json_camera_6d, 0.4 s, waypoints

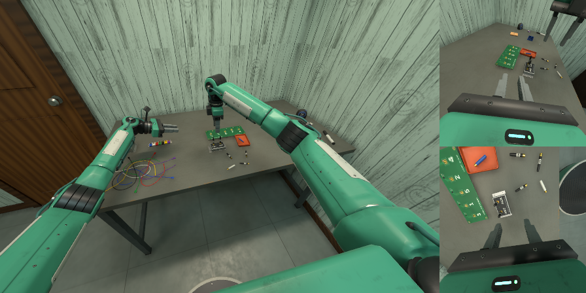R -16 -99 741, 0 75 66, 18 65 -74, 50. L -242 -97 798, 84 -1 54, 43 60 -67, 24. Camera 591, 0 -75 -66
{"right": {"position": [-0.016, -0.099, 0.741], "rotation": [0.983, -0.120, 0.140, 0.184, 0.646, -0.741], "gripper": 0.050}, "left": {"position": [-0.242, -0.097, 0.798], "rotation": [0.316, -0.799, -0.511, 0.434, 0.601, -0.671], "gripper": 0.024}}

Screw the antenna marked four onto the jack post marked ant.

{"right": {"position": [-0.010, -0.097, 0.720], "rotation": [0.932, -0.238, 0.275, 0.363, 0.609, -0.705], "gripper": 0.050}, "left": {"position": [-0.242, -0.097, 0.798], "rotation": [0.316, -0.799, -0.511, 0.434, 0.601, -0.671], "gripper": 0.024}}
